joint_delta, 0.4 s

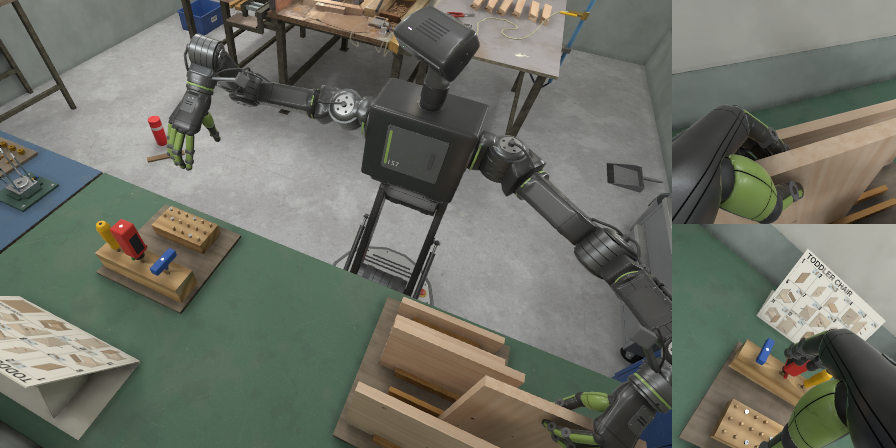R joints 48 84 -3 105 86 -100 16, 383 -460 1170, 0 0 -100, 100 0 0, 96, tips 15 -12 123, 21 106 124, 4 106 125, -13 107 122, -28 104 102. L joints 83 55 -51 52 99 -76 5, 610 412 1106, 1 -57 -82, -100 -1 -1, 11, tips 16 -31 124, 21 -57 125, 3 -57 125, -13 -57 123, -29 -56 110. Torso joints 408. Base. Camera 912 110 1778, -60 -23 -77, -42 91 6

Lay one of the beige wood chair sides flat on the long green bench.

R484508512501507507500500 L534490498486484477516489t507450468i499528485m502514493r502510496l501504499 B500500500
